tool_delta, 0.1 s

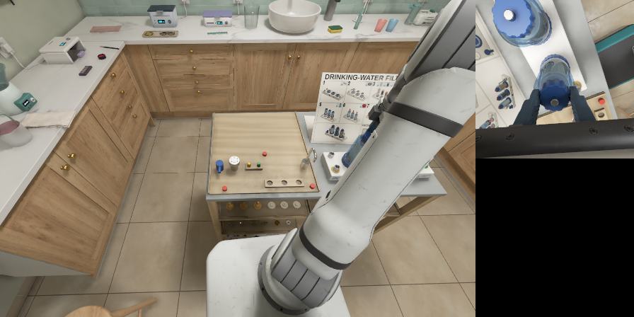R 460 508 483, 0 100 1, -31 1 -95, 42. Base. Camera 702, 0 80 61, 100 0 0

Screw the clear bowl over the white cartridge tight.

R501500500499500559490 B500500500
